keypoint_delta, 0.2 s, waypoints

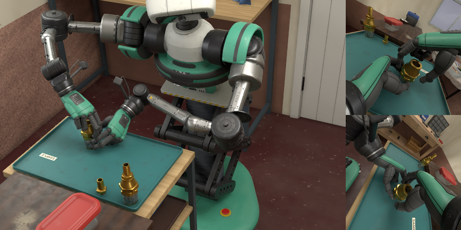R -325 948 1309, 0 100 0, 75 0 -66, 60, tips 15 9 124, 24 85 125, 6 83 125, -10 40 66, -21 39 59. L -319 985 1306, -86 50 -7, -9 -1 100, 33, tips 16 -24 124, 23 -71 124, 6 -72 125, -10 -43 56, -22 -42 51. Base. Camera 1019, -3 57 82, 100 6 0

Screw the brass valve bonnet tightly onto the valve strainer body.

R501501500489501464511501536t500505500i500494500m500496500r500500500l501500499 L500500500501500486498499515t500478494i500509498m500508498r499500499l500500500 B500500500
